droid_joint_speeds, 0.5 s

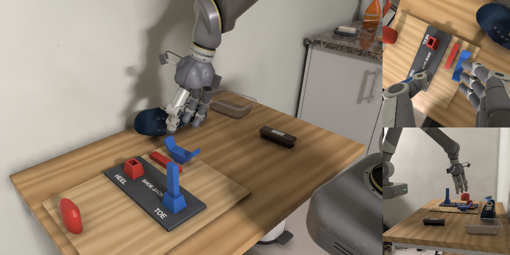R joints -10 14 1 116 8 47 48, 551 165 165, 15 26 -95, 47 -87 -17, 64, tips 0 -45 176, 30 43 178, 0 43 178, -30 43 178. Torso joints 680. Base. Camera -94 613 588, 70 -52 -49, -60 -80 -1

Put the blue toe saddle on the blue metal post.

[-0.29, 0.34, -0.23, -0.40, -0.59, 0.41, 0.71, 0.57, 0.000, 0.000, 0.000, 0.000, 0.000, 0.000, 0.000, 0.000, 0.000, 0.000, 0.000, 0.000, 0.000, 0.000, 0.000, 0.000]
